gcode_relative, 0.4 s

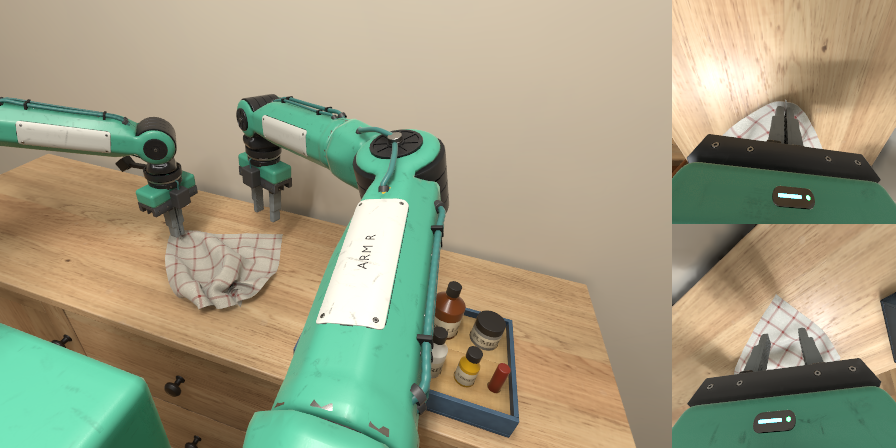R 688 64 93, -1 -1 -100, -39 -92 1, 42. L 613 245 39, 1 -1 -100, 99 -17 1, 2. Base. Camera 71 -267 561, 78 22 -58, 32 -95 7

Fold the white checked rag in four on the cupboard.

T1 G91 G1 X0.5 Y6.8 Z-1.3
T2 G91 G1 X1.9 Y9.0 Z0.9 A0.1 B0.0 C-0.3 S0.0
